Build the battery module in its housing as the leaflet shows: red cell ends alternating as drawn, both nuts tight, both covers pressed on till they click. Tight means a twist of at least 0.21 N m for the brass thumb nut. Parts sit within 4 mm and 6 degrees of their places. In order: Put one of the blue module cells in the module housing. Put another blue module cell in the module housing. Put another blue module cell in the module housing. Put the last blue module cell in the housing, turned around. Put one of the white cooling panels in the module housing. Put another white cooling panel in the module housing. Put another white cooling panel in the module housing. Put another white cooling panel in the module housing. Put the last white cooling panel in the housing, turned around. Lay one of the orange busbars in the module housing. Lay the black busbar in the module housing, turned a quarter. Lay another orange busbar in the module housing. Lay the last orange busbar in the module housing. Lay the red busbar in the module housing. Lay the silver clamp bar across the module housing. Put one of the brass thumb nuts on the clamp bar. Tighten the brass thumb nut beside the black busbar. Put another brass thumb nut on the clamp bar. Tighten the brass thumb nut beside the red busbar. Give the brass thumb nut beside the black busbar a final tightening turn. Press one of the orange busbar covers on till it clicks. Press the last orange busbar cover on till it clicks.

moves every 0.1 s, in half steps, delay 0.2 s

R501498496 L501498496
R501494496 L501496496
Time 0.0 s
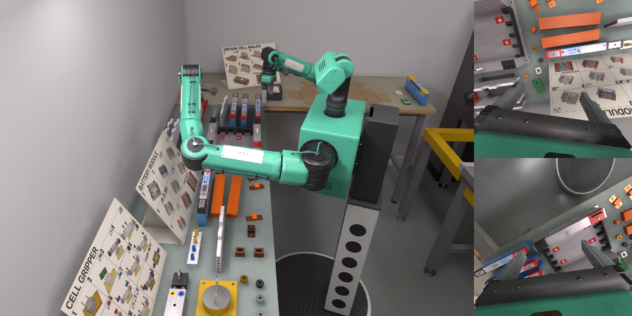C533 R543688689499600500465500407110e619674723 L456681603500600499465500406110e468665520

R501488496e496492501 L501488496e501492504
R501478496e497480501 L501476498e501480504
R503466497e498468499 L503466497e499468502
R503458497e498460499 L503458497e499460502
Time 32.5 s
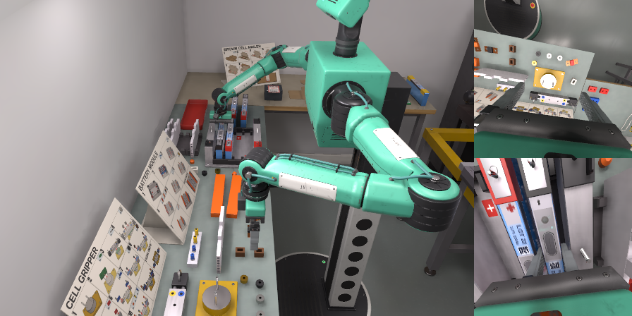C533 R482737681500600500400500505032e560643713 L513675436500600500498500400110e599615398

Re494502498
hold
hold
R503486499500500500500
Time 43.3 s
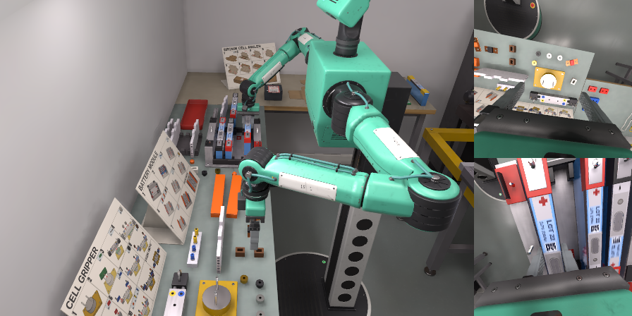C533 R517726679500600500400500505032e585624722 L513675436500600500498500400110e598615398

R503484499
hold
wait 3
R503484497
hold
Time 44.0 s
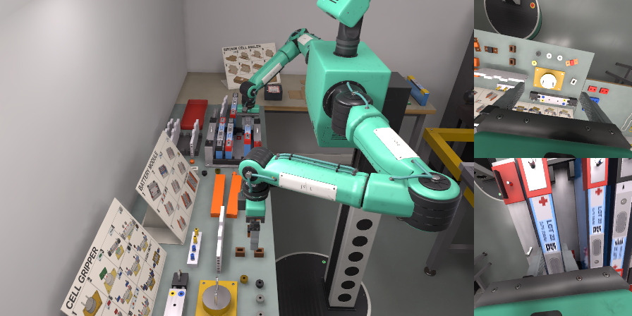C533 R517727679500600500400500505032e585625721 L513675436500600500498500400110e598615398

hold
R503486497
R503490497
R503494497e492502497
R503496499e496496501
R503496499501498503500e496494501
R503496497e498500499
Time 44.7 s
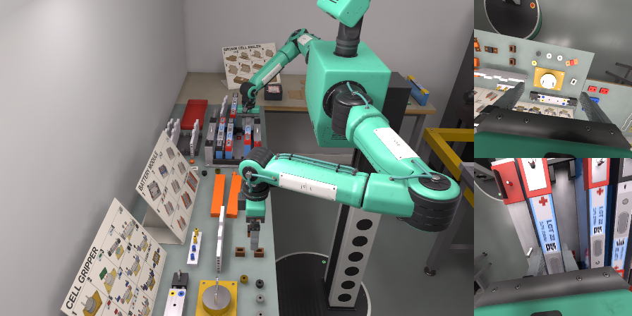C533 R517728679500600501400500505032e584625721 L513674436500600500498500400110e598614398

R503494497e498502499
R503496497
R501494496
R503496497
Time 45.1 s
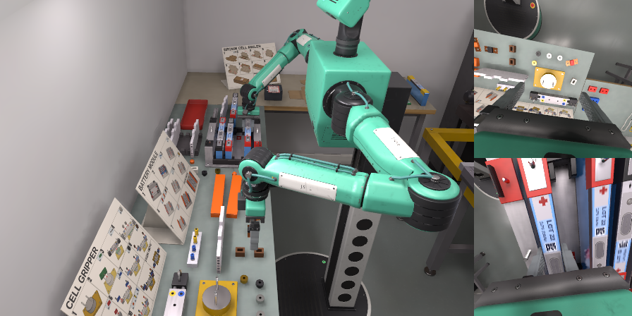C533 R517731679499600501400499505032e583626721 L513675436500600500498500400110e598614398

R503496497
R503496499
R503496497
R503496497
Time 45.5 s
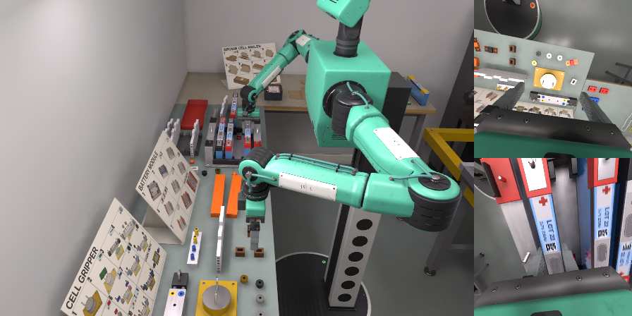C533 R517733679499600501400499505032e583627721 L513675436500600500498500400110e598614398

R503496497
R503496497
R503494497
R503494497
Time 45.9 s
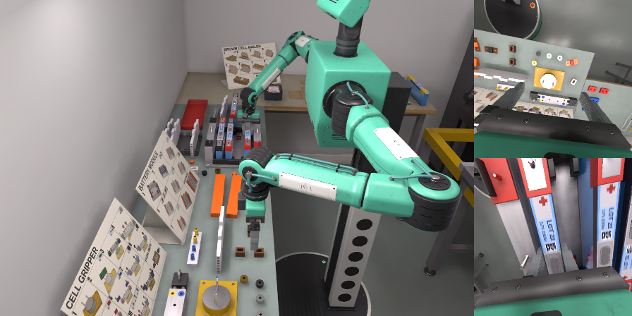C533 R517736679499600501400499505032e581628721 L513675436500600500498500400110e598614398

R504496499
R505496497
R505494497
hold
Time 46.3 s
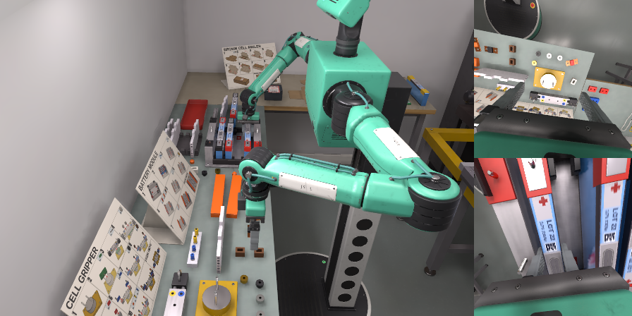C533 R517738679499600501400499505032e581629721 L513675436500600500498500400110e598614398

hold
hold
R503486499
hold
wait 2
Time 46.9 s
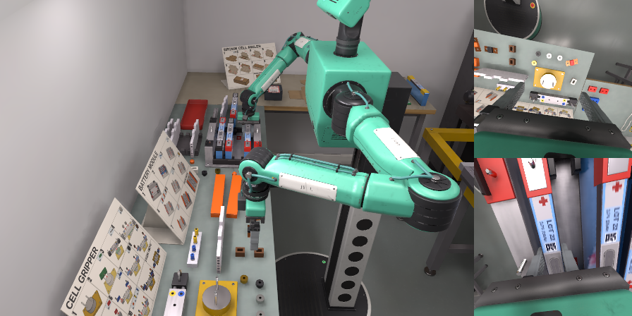C533 R517738679499600501400499505032e581629721 L513675436500600500498500400110e598614398

R503484497
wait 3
R503498499500500500514
R503500497500500500507
R505504497
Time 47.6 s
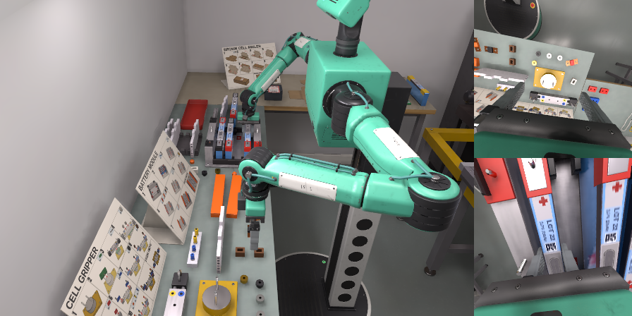C533 R517738679499600501400499505042e581629721 L513674436500600500498500400110e598614398

R507504498
hold
hold
hold
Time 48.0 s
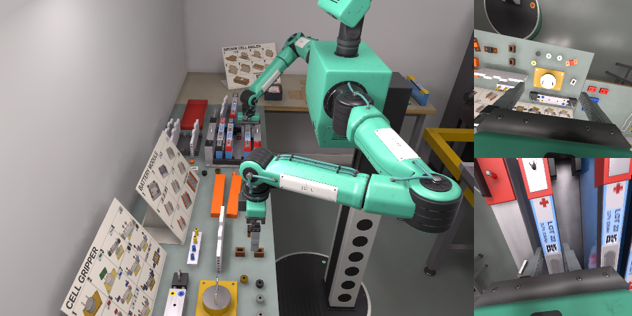C533 R517738679499600501400499505039e581630721 L513675435500600500498500400110e598614398

hold
R504492501
R502470501
R501444504
R489422522
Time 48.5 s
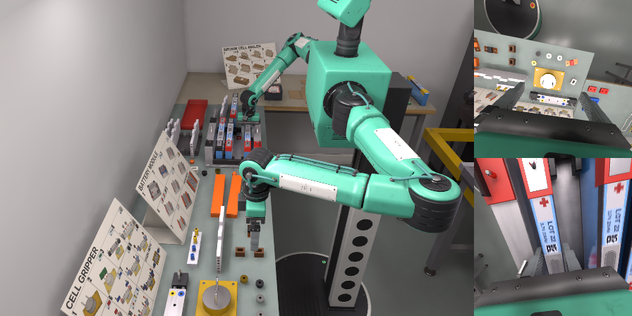C533 R517737679499600501400499505038e581629721 L513675435500600500498500400110e598614398

R477416543500500500503
R460430569
R453450586499502497500
R452466587
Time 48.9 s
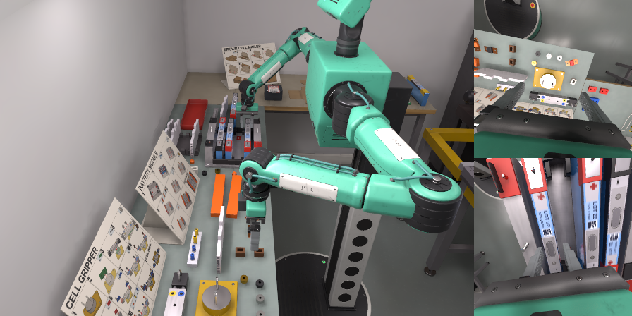C533 R514722685499600501400499504042e586621722 L514675435500600500498500400110e598614398

R459476575
R468484559
R477488545
R487492527
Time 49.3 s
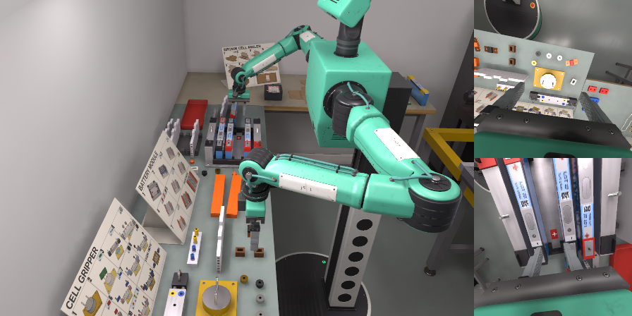C533 R504715702500600500400500505042e585621722 L513675435500600500498500400110e598614398

R493496515
R494496511
R497496509
hold
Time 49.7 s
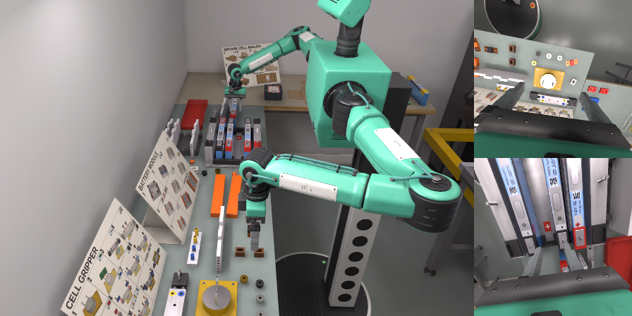C533 R501714707500600500400500505042e584622722 L513675435500600500498500400110e598614398

R502498501
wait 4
R502500501
R501500503
hold
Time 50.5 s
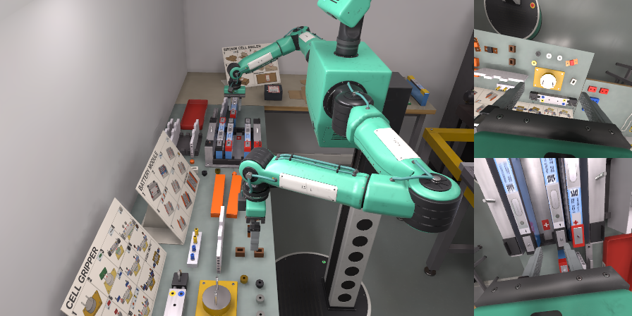C533 R500714709500600500400500505042e584622722 L513675435500600500498500400110e598614398

hold
hold
B498496500
B493485500
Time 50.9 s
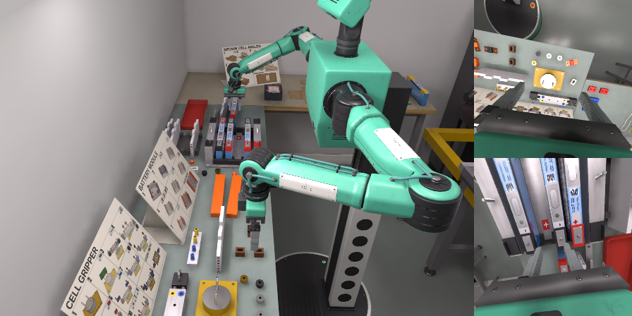C533 R500714709500600500400500505042e584622722 L513675435500600500498500400110e598614398

B487471500
B482459500
B479451499
B477448499
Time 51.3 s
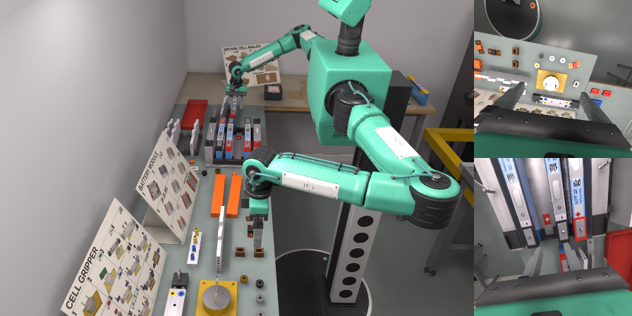C533 R505713718500600501400500505042e589622732 L518675445500600501498501400110e604614408

B477449499
B480455500
B485466500
B491479499
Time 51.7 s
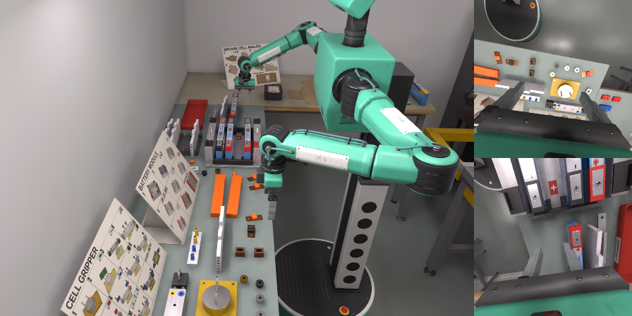C533 R515714739500600500400500505042e598622749 L528674466500600500497500400110e611614425

hold
hold
hold
R503498499
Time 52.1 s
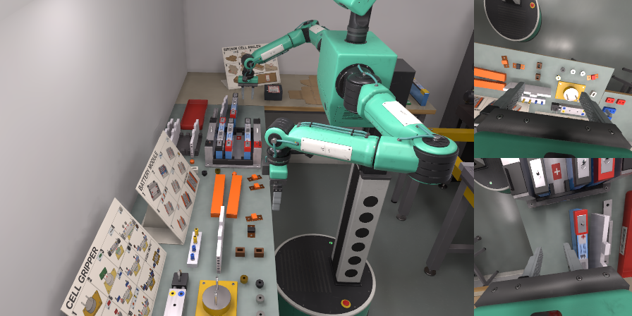C533 R518714747500600500400500506042e602622758 L531674473500600500497500400110e615614434

hold
hold
hold
hold
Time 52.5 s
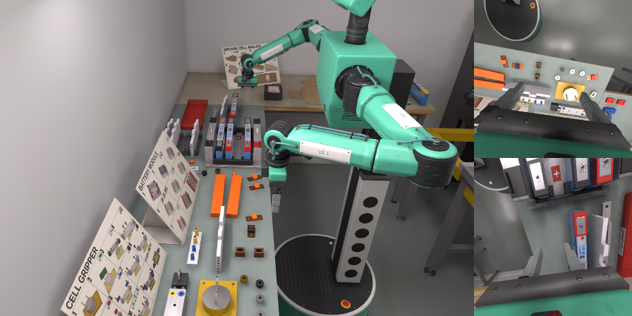C533 R518714746500600500400500506042e602622758 L531675472500600500497500400110e615614434

hold
hold
R492504518500500500503
R478512541500500500504
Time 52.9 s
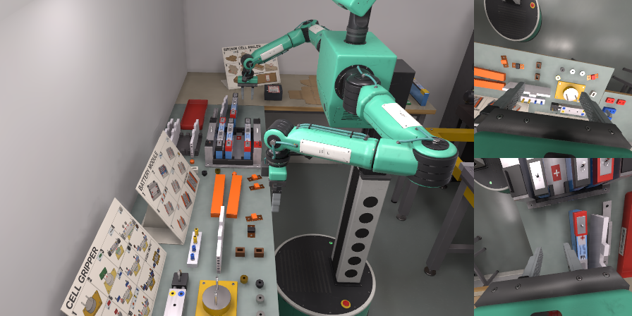C533 R518714746500600500400500506042e602622758 L530675472500600500497500400110e615614434

R462522565
R453526579
R452528583
R456524576
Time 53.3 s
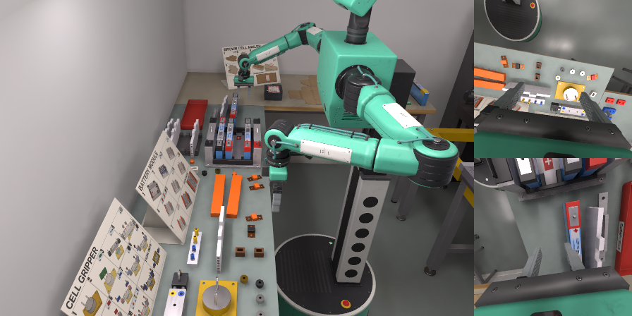C533 R510718758500600500400500506046e596628757 L531675472500600500497500400110e615614434

R464518564502502501503
R473514550
R481508534
R489504522
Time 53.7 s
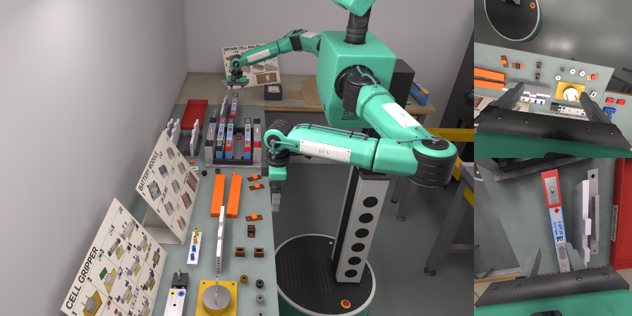C533 R502723772500600500400500506049e587635754 L530675472500600500497500400110e615614434

R494502511
hold
R503498499500500500500
hold
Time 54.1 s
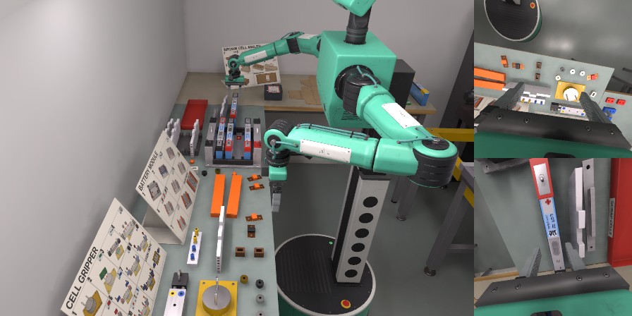C533 R500724775500600500400500507049e584637753 L530675472500600500497500400110e615614434

hold
R502498501
R502502501
R498518499
R497538497
R499546497
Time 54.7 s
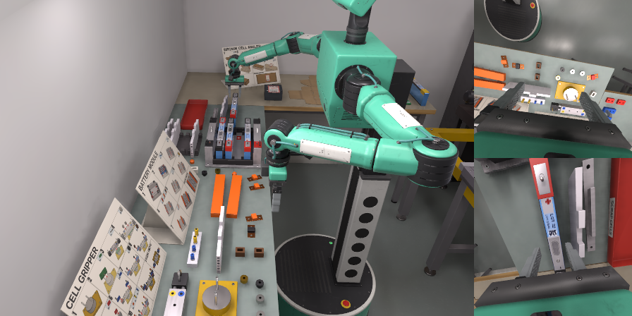C533 R500725775500600500400500507049e584637753 L530675472500600500497500400110e615614434

R500542500
R502538501
R503536499
R503530499
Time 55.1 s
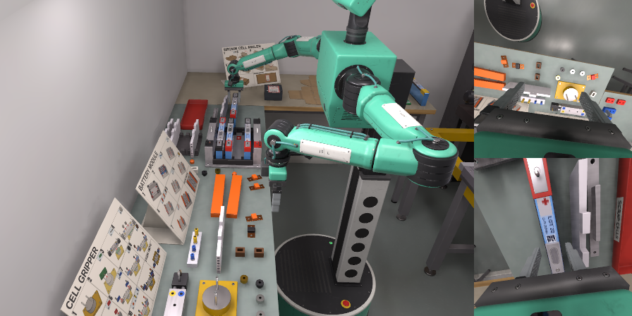C533 R499733775500600500400500507049e581641751 L530675472500600500497500400110e615614434

R501522498
R503510499
R503502499
hold
